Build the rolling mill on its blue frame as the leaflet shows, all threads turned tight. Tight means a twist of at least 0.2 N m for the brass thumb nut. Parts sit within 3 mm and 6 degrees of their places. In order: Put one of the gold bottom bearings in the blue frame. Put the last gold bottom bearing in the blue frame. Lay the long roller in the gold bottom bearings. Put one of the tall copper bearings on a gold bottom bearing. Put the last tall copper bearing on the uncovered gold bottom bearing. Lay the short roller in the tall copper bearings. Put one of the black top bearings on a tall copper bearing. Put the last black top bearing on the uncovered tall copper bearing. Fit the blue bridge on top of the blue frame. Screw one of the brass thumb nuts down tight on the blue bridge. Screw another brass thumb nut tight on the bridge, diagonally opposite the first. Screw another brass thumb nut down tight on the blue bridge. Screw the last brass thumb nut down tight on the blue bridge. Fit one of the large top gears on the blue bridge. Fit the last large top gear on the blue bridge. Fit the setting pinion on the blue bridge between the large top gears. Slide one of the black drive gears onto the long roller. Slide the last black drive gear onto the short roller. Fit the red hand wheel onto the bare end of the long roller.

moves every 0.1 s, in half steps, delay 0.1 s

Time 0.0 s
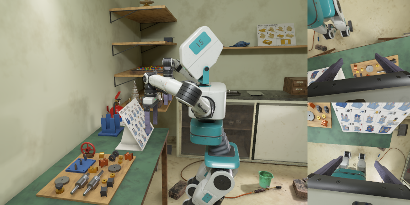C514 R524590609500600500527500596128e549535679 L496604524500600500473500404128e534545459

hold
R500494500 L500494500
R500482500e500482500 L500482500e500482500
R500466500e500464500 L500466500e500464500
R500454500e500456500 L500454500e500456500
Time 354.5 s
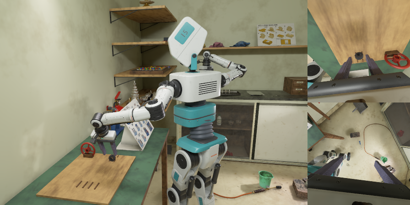C514 R612583717500600500581500558128e675549692 L435648540508591541402500519055e501572498

L500538518
L504544520e496520504
L504536516
L502524510
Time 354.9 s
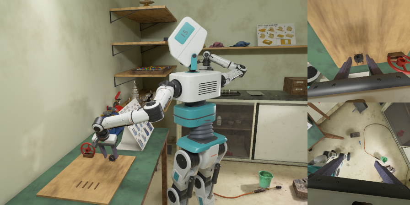C514 R612583717500600500581500558128e675549692 L435657544509591541402500520055e499575499

L502512506
L500504502
hold
L500500500500500502460
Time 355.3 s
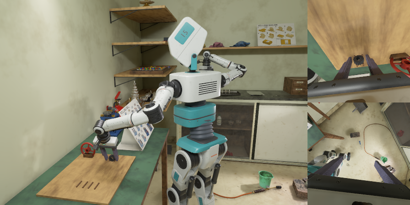C514 R612583717500600500581500558128e675549692 L435659545508591541402500519055e499575499

L500500500500500502460
L502500498500500500460
L500500500500500498460
L500500500500500500464
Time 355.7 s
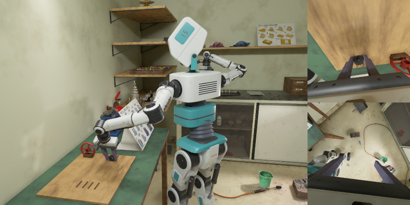C514 R612583717500600500581500558128e675549692 L435659544508591541402500520035e499575499

hold
hold
hold
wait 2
L500478500
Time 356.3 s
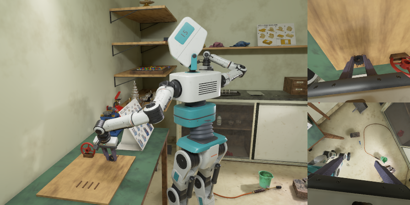C514 R612583717500600500581500558128e675549692 L435659545508591541402499520035e499575499

L496458504
L478454532500500498500e474490506
L457462562e446494516
L441466584500500498500e426494525
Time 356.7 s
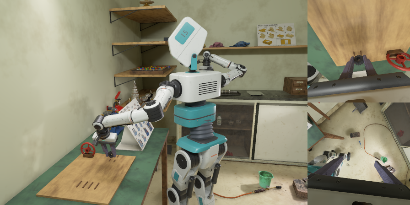C514 R613583717500600500581500558128e675549692 L432651549508591541402500520035e494573500

L433468593e410494537
L429468597502500498500e408488545
L429470595e410488553
L427470595500498500500e411480561
